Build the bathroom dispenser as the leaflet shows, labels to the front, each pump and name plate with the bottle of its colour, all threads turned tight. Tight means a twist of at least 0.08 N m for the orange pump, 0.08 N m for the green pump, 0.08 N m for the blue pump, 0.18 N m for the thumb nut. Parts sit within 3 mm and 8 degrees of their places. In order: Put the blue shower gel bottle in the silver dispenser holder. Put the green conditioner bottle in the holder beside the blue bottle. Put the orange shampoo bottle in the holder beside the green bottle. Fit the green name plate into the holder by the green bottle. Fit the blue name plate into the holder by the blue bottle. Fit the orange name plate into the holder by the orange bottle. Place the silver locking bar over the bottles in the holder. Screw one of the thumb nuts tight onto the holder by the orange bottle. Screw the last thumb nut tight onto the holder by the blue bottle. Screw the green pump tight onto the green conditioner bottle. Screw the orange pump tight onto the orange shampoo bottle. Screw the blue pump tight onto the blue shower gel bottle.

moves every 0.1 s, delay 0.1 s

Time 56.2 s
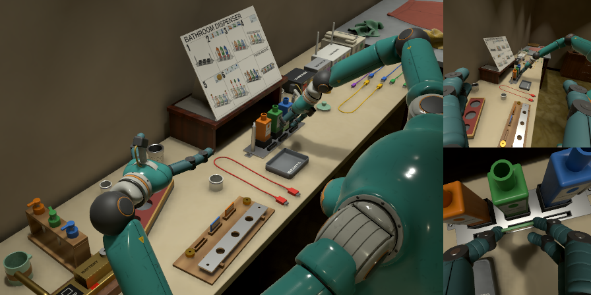C533 R559719636459586532573509568035t500473645i512529647m488522645e636627587 L478634464534506594594494467126t500575645i512426647m488426647e496681370

hold
hold
hold
R498503501499501500500
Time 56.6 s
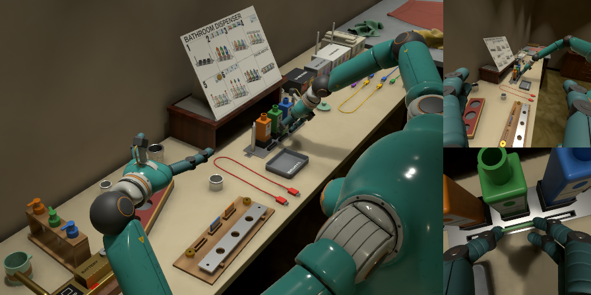C533 R559724637459585532573509568035t500473645i512529647m488522645e635629588 L478633463534506594594495467126t500575645i512426647m488426647e496681370

R496505502
R497506501
R499506500
R501506500
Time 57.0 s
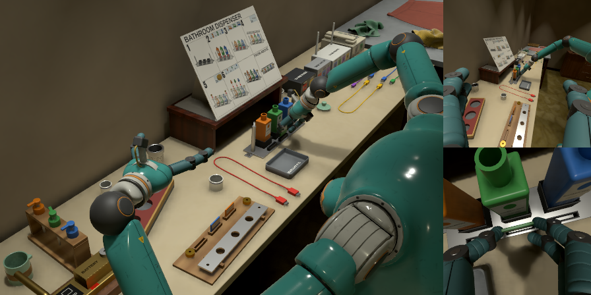C533 R558725638459586532573510567035t500473645i512529647m488522645e633630588 L478634463534506594594494467126t500575645i512426647m488426647e496681370

R500505500
hold
hold
R500500500
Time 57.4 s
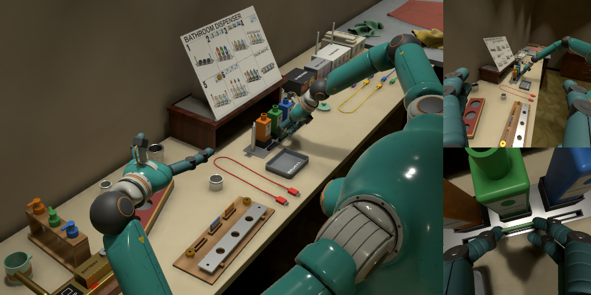C533 R558727638460586532573510567035t500473645i512529647m488522645e632631589 L478634463534506594594495467126t500575645i512426647m488426647e496681370

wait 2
R500502500
R500504500
R500505500
R500505500t500504500i500493499
Rt500501500i500498500
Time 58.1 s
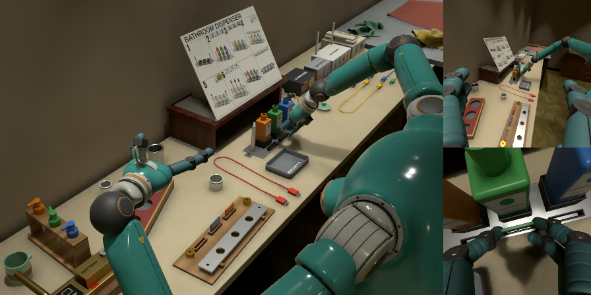C533 R558729638459586532573510567035t500473645i512529647m488522645e632632589 L478634463534506594594494467126t500575645i512426647m488426647e496681370

Rt500499500i500501500m500501500
Rt500498500i500502500m500502500
Rt500497500i500503500m500504500
Rt500496500i500504500m500505500
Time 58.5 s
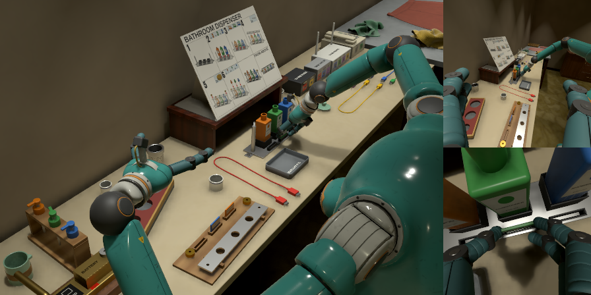C533 R558729638460586532573510567039t500471645i512530647m488523645e631632589 L478634463534506594594494467126t500575645i512426647m488426647e496681370

Rt500496500m500508501
Rt500497500i500502500m500507501
Rt500498500
Rm500503500
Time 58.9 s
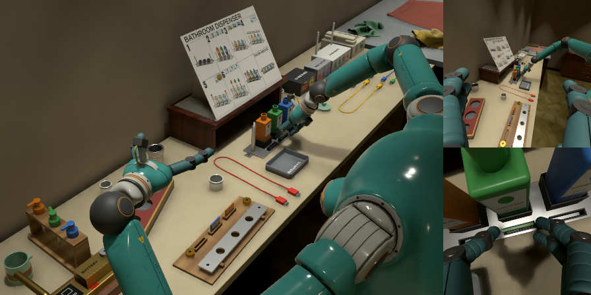C533 R558729638460586532573510567048t500467645i512533647m488531646e631632589 L478634463534506594594494467126t500575645i512426647m488426647e496681370

Rt500499500m500502500
hold
hold
hold
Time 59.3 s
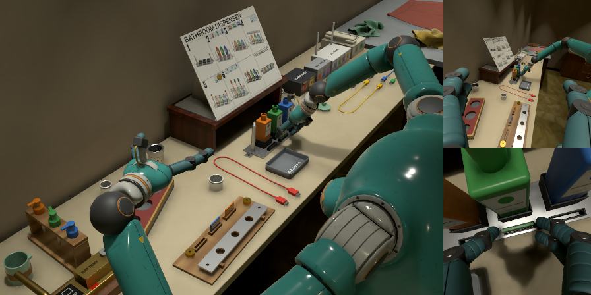C533 R558729638460586532573510567050t500466645i512534647m488533646e631632589 L478634463534506594594494467126t500575645i512426647m488426647e496681370

hold
hold
hold
hold
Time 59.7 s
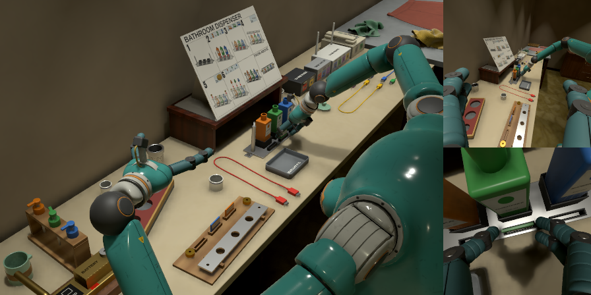C533 R558729638460586532573510567050t500466645i512534647m488533646e631632589 L478634463534506594594494467126t500575645i512426647m488426647e496681370

hold
hold
R505491496
R509482492t500499500i500501500m500501500
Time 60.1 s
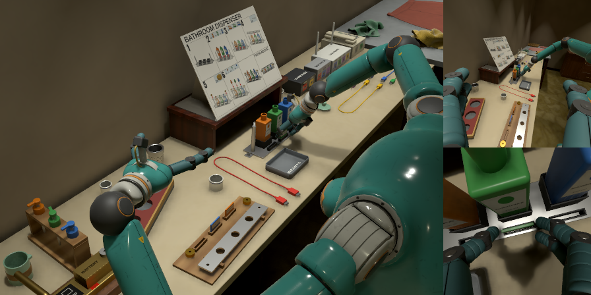C533 R558729637460586532573510567050t500466645i512534647m488533646e631632589 L478634463534506594594494467126t500575645i512426647m488426647e496681370

R509477490
R505477486499500500500t500499500
R494478476
R483479464498499500500
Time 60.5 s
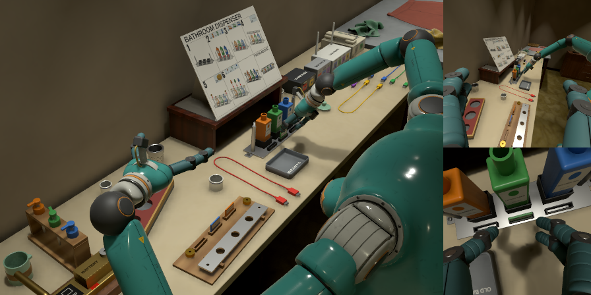C533 R561719632460586532573510567052t500465645i512534647m488534646e640627587 L478633463534506594594495467126t500575645i512426647m488426647e496681370

R474480454497498500500
R469483449e488490501
R466486447498499500500e480491502
R465489446497499500500e475493502
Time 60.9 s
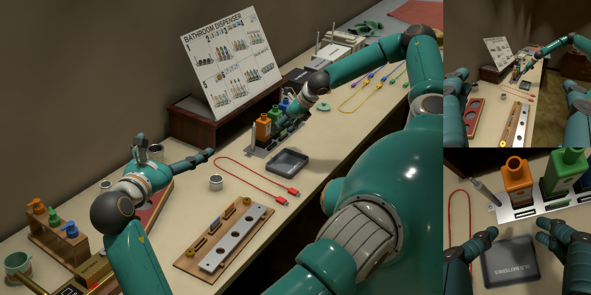C533 R550711611459587529572511569052t500465645i512534647m488534646e639623586 L478633463534506594594495467126t500575645i512426647m488426647e496681370

R466492445497499499500e470496502
R466492444498498500500e465494500
R467494444
R467496444499499500500
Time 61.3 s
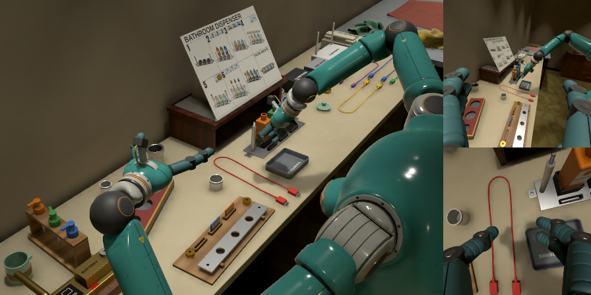C533 R536707587459588525570513570052t500465645i512534647m488534646e626621586 L478633463534506594594495467126t500575645i512426647m488426647e496681370

R468500443498499499500
R468499443499498500500e450499490
R469501443e448498486
R469502442e446502482
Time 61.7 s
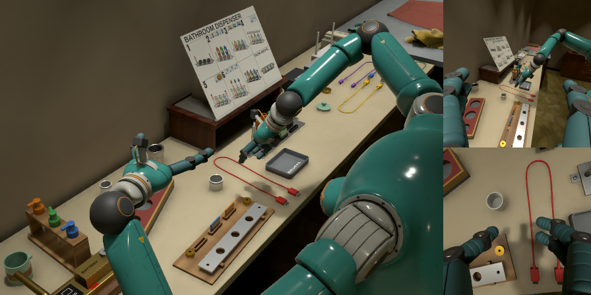C533 R522706562459588524569513571052t500465645i512534647m488534646e606620584 L478634464534506594594494467126t500575645i512426647m488426647e496681370

R470505442500499500500e445506477
R471506443500498500500e447506472
R472509443501498500500e448509467
R474513443502498501500e450513463
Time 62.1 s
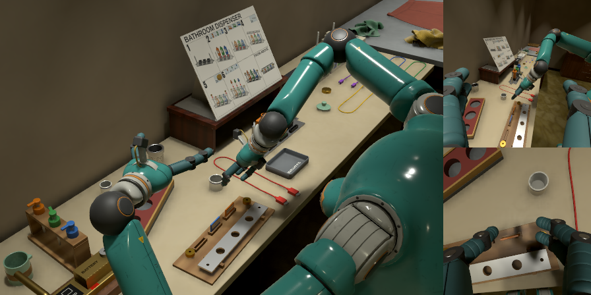C533 R510709537459588523568512572052t500465645i512534647m488534646e582622574 L478633463534506594594494467126t500575645i512426647m488426647e496681370

R478517449503499501500
R482519458503499501500
R489519473503499501500
R495518488502499500500
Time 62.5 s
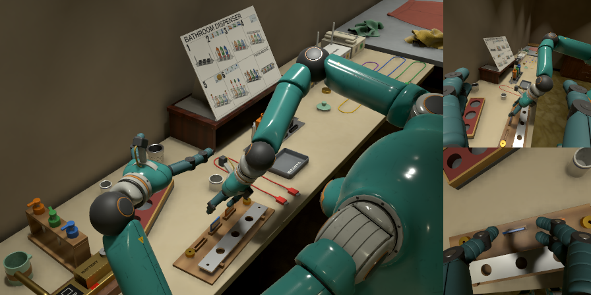C533 R501716517458587527567510574052t500465645i512534647m488534646e563629558 L477634463534506594594494467126t500575645i512426647m488426647e496681370

R499511497
hold
hold
R500500500
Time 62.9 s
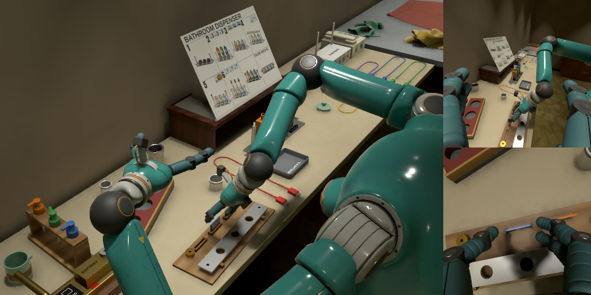C533 R501720515458586528567509574052t500465645i512534647m488534646e560633554 L478633463534506594594495467126t500575645i512426647m488426647e496681370

R500501500
R499507500
R499513500
R499514500
R500513500
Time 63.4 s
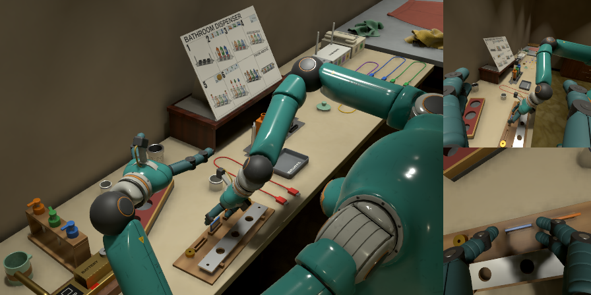C533 R500723515458586528566509574052t500465645i512534647m488534646e559635554 L478634463534506594594494467126t500575645i512426647m488426647e496681370

R500513500
R500511500e497505496
R500506500
hold
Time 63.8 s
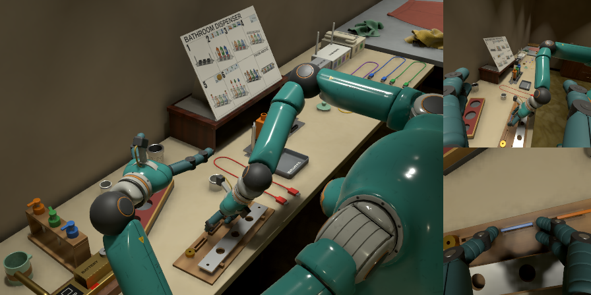C533 R500728515458586527567509574052t500465645i512534647m488534646e558638553 L478634463534506594594494467126t500575645i512426647m488426647e496681370

hold
Rt500504500i500496500m500496500
Rt500512500i500488500m500488500
Rt500501500i500499500m500499500
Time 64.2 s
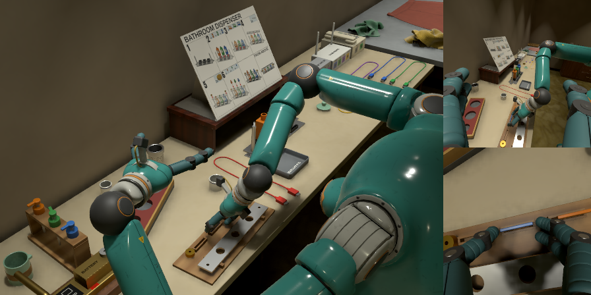C533 R500729515458586527567509574048t500467645i512532647m488532646e558638553 L478634463534506594594495467126t500575645i512426647m488426647e496681370

Rt500505499i500496499m500496500
R500499500t500506498i500495498m500497499
R500493500t500508499i500493499m500495499
R500486500t500506499
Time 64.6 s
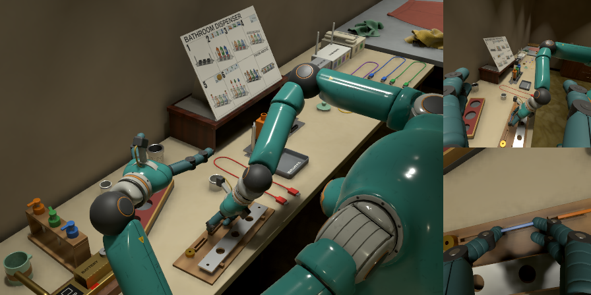C533 R500728515458586527566509574038t500472645i512529646m488526646e558638553 L478634463534506594594494467126t500575645i512426647m488426647e496681370

R500483500i500493499m500497500
R500484500i500491499
R499490500t500505499
Ri500491498m500499500
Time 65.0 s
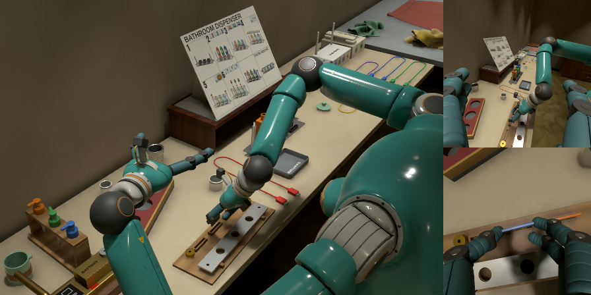C533 R500721515458586528566509574036t500473645i512529647m488523646e559634554 L478633463534506594594495467126t500575645i512426647m488426647e496681370

R500500500
hold
R500498502
R499490509
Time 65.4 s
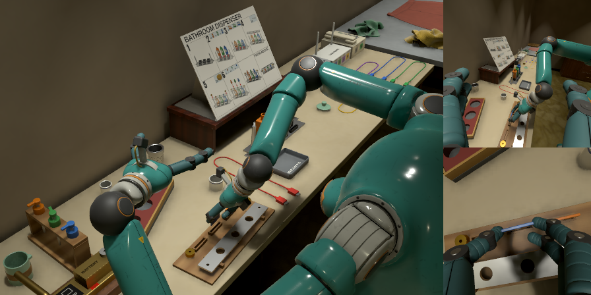C533 R500721515458586528566509574035t500473645i512528647m488522646e559633554 L478634463534506594594494467126t500575645i512426647m488426647e496681370

R499480518
R501469533500501500500
R505462545
R512464553500501500500e540471531
